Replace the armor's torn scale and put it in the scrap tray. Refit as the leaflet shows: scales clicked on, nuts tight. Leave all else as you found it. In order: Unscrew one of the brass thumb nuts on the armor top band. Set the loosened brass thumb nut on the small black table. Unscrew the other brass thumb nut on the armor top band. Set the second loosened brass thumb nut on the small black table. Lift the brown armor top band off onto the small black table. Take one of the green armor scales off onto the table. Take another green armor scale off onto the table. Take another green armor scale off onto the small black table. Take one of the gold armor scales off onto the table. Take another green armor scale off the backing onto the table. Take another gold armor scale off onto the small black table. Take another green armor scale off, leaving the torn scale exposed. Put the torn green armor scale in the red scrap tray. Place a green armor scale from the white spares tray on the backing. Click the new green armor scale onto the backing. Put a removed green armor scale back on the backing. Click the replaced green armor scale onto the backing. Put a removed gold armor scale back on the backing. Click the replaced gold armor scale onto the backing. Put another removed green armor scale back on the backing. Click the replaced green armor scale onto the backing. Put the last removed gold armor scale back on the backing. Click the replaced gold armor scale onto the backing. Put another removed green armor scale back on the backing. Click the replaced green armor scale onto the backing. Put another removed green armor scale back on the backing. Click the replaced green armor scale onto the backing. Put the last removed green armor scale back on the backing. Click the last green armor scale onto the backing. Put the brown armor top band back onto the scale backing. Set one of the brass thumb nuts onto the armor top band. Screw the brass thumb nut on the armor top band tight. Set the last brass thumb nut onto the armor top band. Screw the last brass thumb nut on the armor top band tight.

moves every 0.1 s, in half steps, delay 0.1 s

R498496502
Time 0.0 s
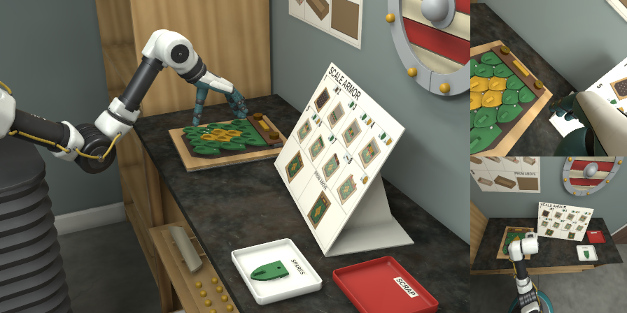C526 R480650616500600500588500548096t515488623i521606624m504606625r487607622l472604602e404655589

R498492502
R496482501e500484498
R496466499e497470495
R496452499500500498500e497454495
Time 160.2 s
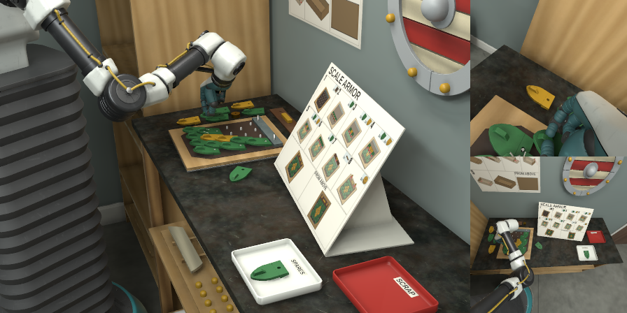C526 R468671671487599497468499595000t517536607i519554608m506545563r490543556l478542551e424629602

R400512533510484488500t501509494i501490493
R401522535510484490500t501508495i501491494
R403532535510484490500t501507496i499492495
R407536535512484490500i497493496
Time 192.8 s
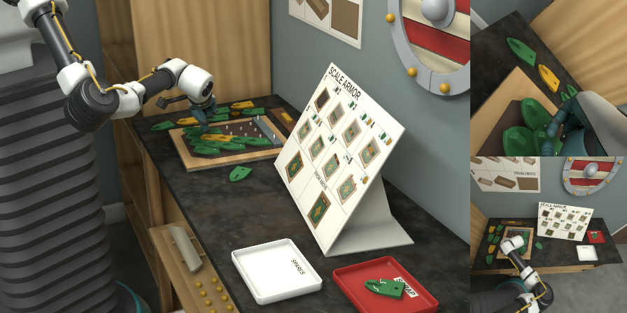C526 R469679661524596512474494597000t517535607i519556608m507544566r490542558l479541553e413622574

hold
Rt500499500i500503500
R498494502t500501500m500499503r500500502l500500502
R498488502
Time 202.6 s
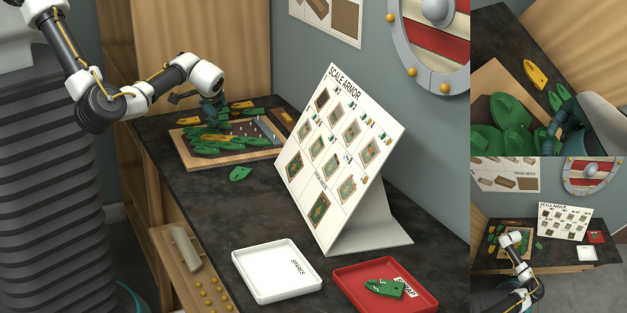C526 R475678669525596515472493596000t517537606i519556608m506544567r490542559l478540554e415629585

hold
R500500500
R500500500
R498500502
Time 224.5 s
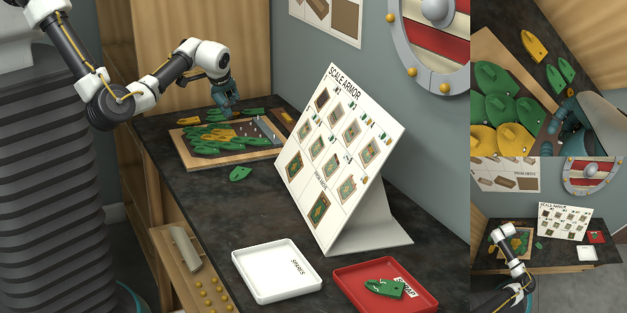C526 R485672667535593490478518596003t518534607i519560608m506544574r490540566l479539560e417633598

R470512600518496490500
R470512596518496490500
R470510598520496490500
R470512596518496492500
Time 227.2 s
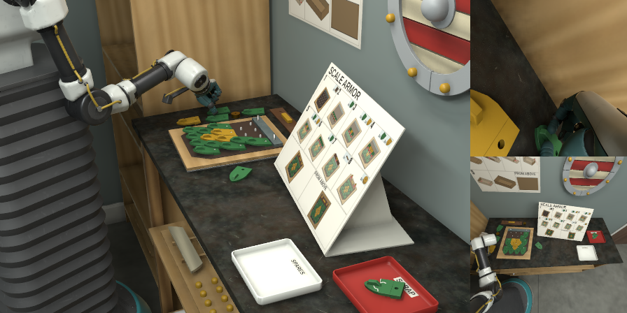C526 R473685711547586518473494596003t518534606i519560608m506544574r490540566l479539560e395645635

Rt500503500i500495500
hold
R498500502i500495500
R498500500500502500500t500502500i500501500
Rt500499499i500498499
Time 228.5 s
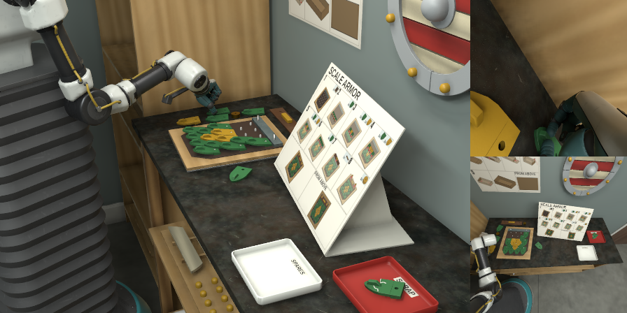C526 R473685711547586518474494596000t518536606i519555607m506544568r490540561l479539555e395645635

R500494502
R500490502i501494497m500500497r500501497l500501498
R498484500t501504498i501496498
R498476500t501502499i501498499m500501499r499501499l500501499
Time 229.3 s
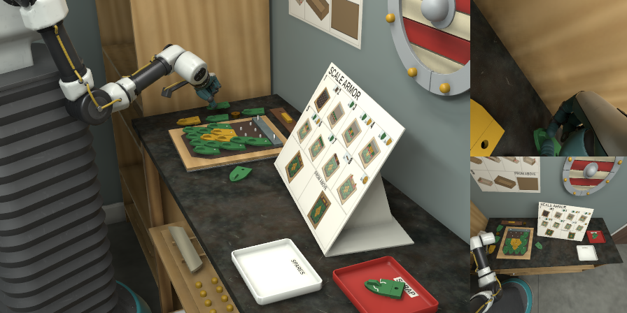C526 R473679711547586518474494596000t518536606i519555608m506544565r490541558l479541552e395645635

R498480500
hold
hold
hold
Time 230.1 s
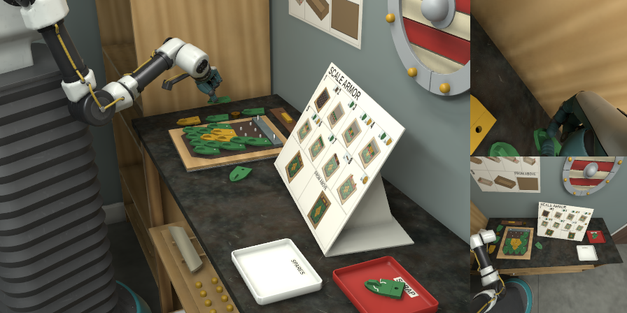C526 R475673704544588518474494596000t517537606i519555608m506544566r490542559l478540553e401645627

R526486406496498516500
R526486404496498516500
R528488404496498514500
R528490406496498514500
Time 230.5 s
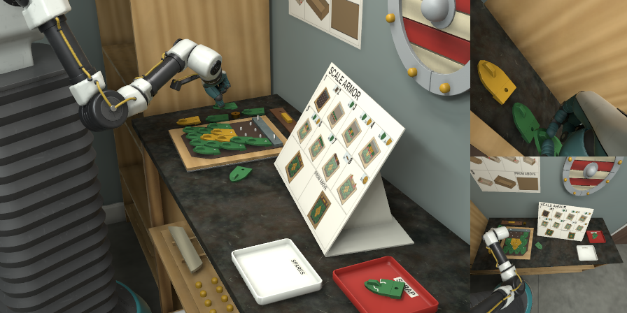C526 R481671684534593516473493596000t517537606i519555608m506544566r490542559l479540554e413637603

R526496410496498514500
R522504418498498514500
R516518444498498510500
R508528472
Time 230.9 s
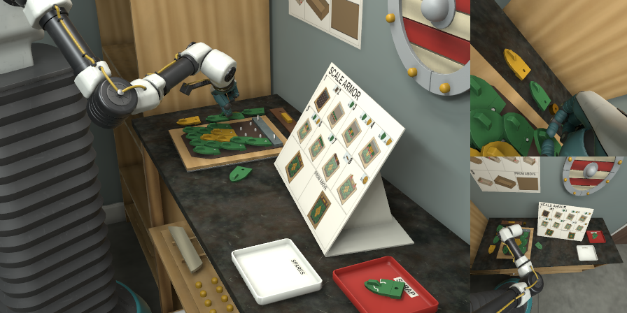C526 R485672668526595515473493596000t517537606i519555608m506544566r490542559l479540554e421627589

R500524494
R498512502
hold
hold
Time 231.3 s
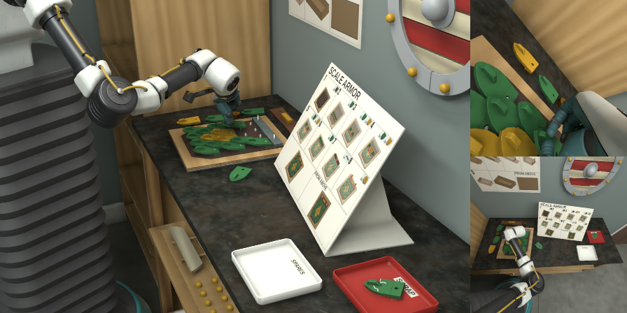C526 R485676667525596514472493596000t517537606i519555608m506544566r490542559l479540554e421626587

R500498500
hold
hold
R498500500
R498502498
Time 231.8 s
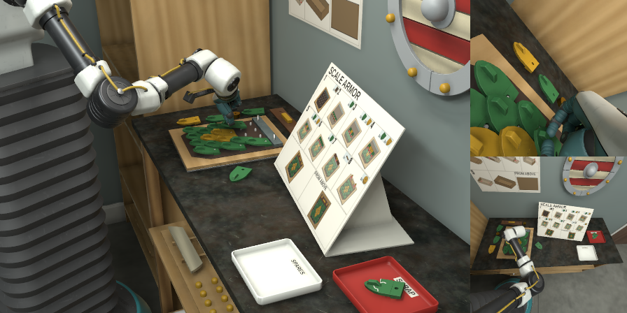C526 R486676667525596514472493596000t517537606i519555608m506544566r490542559l479540554e421626588

R498502498
R498502500
R498502500
R498502500
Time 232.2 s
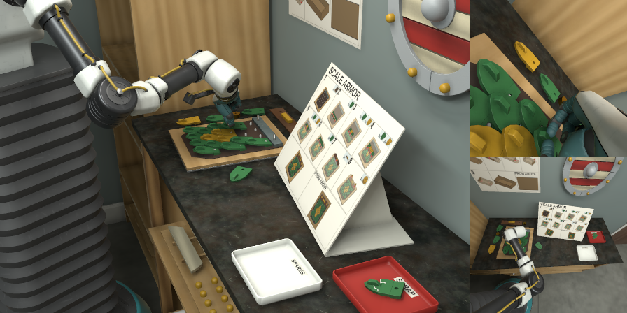C526 R486677666525596514472493596000t517537606i519555608m506544566r490542559l479540554e421626587

hold
R498500502
R500500502
R500500502
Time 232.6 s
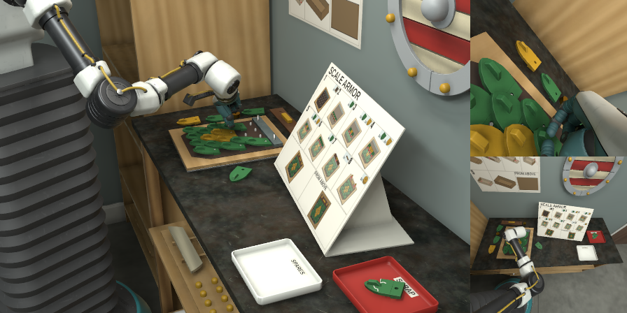C526 R486678666525596514472493596000t517536606i519556608m506544566r490542559l479540554e421626588

R498500502
R496500502
hold
R498500502
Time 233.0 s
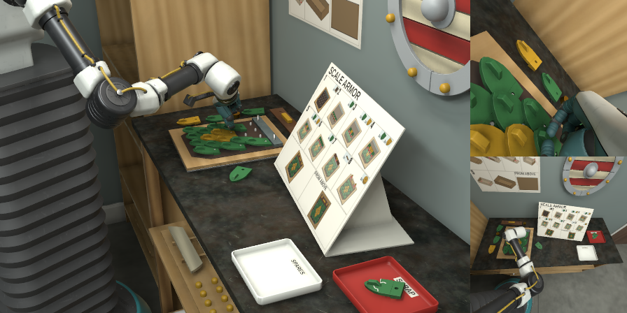C526 R486679666525596514472493596000t517536606i519556608m506544566r490542559l479540554e421627588

hold
hold
hold
Rt500501499i500499499
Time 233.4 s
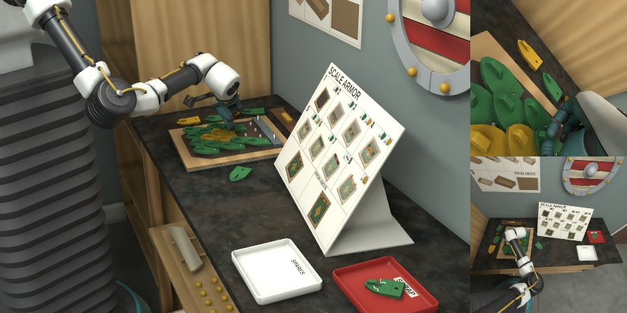C526 R486679666525596514472493596000t517536606i519556608m506544566r490542559l479540554e420627588

Rt500500499i500499500
Rt500498500i500502500
Rt500497500i500503500
hold
Ri499503500
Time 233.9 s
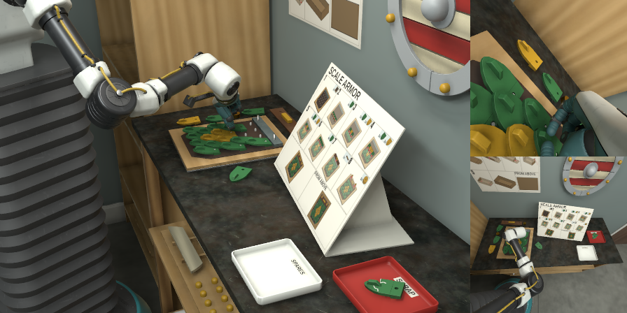C526 R486679666525596514472493596002t517534606i519558608m506544567r490542559l479540554e420627588

R498494500t500501500m500500504r500500502l500500502
R498486500t500501500m500500502l500500503
R502480500494500498500m500500502l500500503
R510480500482504496500m500500502r500500502
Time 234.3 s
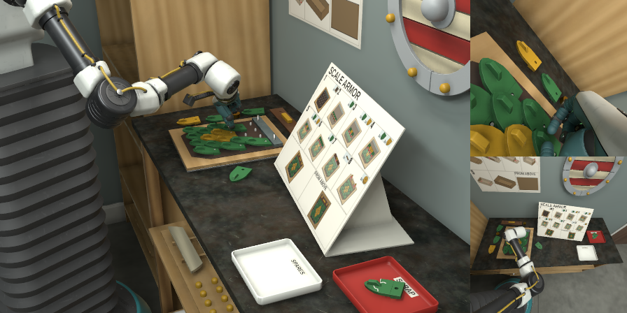C526 R486677666525596514472493596003t517534606i518560608m506544569r490542561l479540556e421626588

R522486498474506494500m500501503l500500502
R534492496470506494500m500501503r500500502
R538500492470506494500m500500502r500500502
R538508492470506494500m500500502l500499501
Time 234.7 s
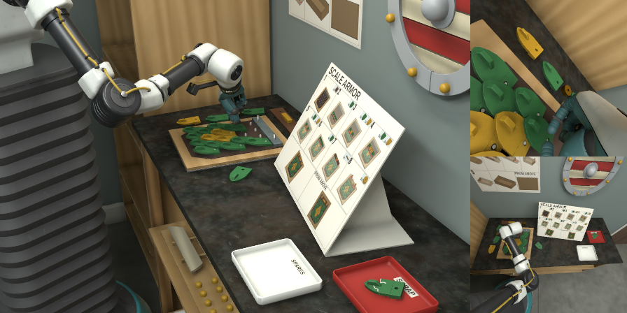C526 R491676664529596496476511596003t517534606i518561608m506544572r490542563l478540558e422629595

R526514494476504494500r500499501
R512516498486502496500m500500502r500499501
R500516498l501500501
R498514500r500499501
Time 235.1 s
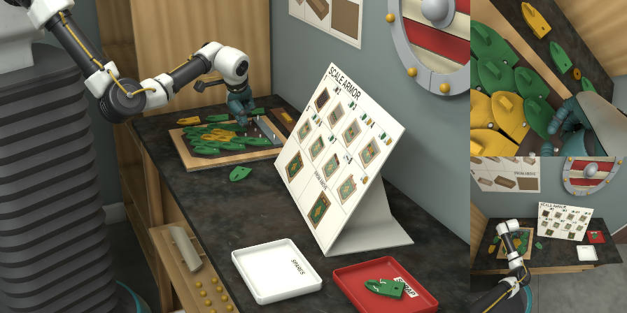C526 R496679663531593483479525594003t517534606i518561608m506544574r490541565l478539559e423633606

R496514498
R496516498i500500501
R496518496
R496520496
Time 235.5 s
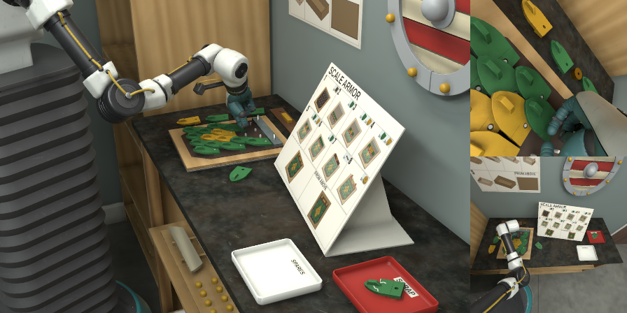C526 R496680663532593484479524595001t517534606i519558606m506544574r490540566l479539560e422633607

R498520494i499502502
Ri499503503
R496512494i499504504
R496500494i499504504
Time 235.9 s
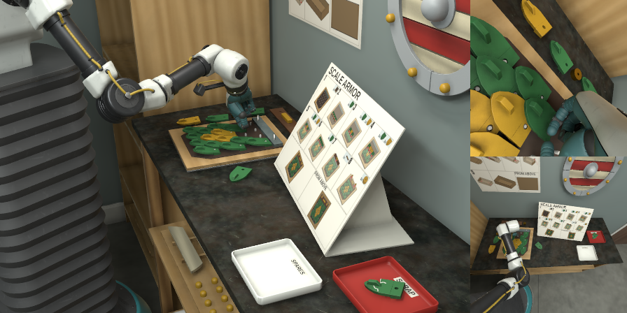C526 R496680663532593484479523595001t517534606i519558606m506544574r490540566l479539560e422633607

R496486494i499504504
R498468496i499504503
R498462500
Ri500499498
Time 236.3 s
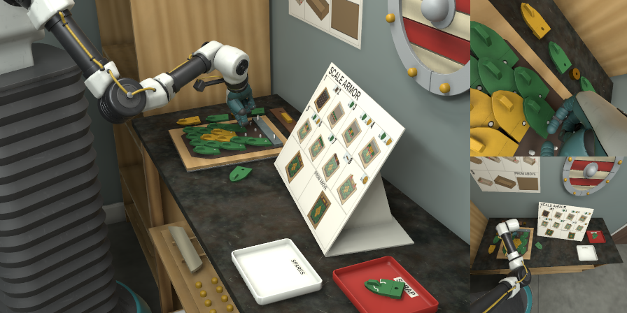C526 R496677662531593483479525595004t517534606i518562610m506544574r490540566l479539560e423632606

hold
Ri500498498
Ri500499499
R496494502
R484486510502500498500i500499500
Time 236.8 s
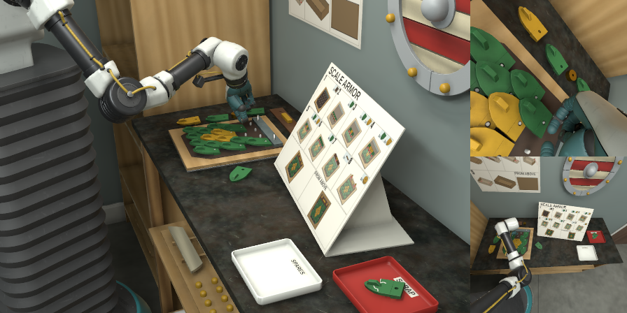C526 R496675662531593482479525594003t517534606i518561608m506544574r490540566l479539560e424632605

R468478522506498496500
R440482538512494494500
R418494552516492492500
R406506560520490490500
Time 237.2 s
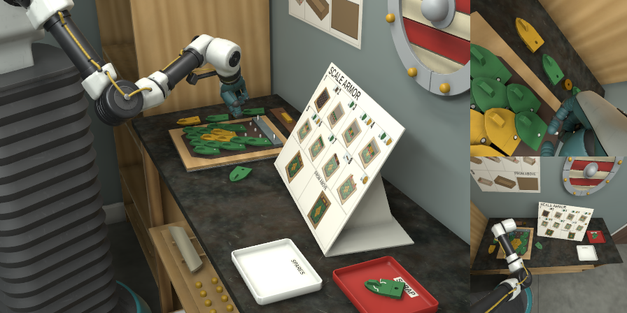C526 R490672667534593487478521595003t517534606i518560608m506544574r490540566l479539560e420634603

R404510564522490490500
R406514564520490490500
R404516564520490492500
R406516564520490492500
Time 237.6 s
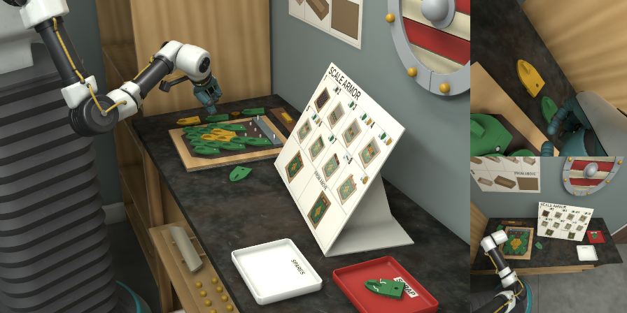C526 R471674680541591503472510596003t517534606i518560608m506544574r490540566l479539560e402642606

R414518560520490492500
R430522548516492494500
R448522534512494496500
R472514518
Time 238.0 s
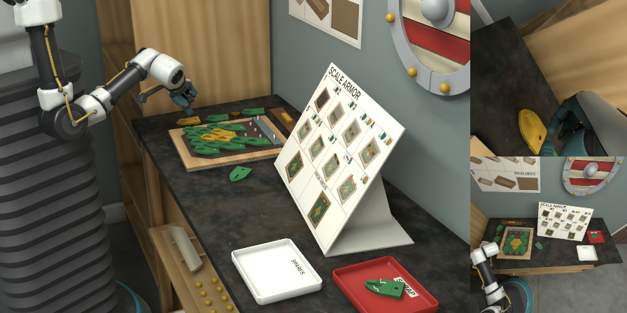C526 R454678692545588517466499594002t517534606i518560608m506544574r490540566l479539560e382647615

R490504508
hold
hold
hold
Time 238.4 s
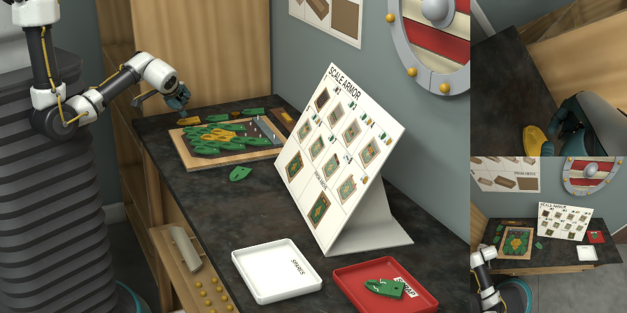C526 R451680694545587520465496594002t517534606i518560608m506544574r490540566l479539560e377647617

hold
R498498504
hold
hold
hold
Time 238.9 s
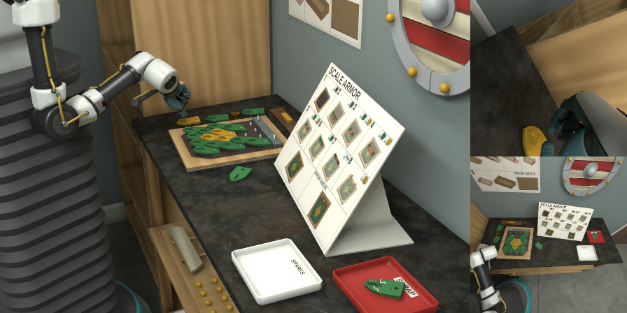C526 R451680695545587520465496594002t517534606i518560608m506544574r490540566l479539560e377647617

R500508502500500498500
R500518502
R498522502
R498518502
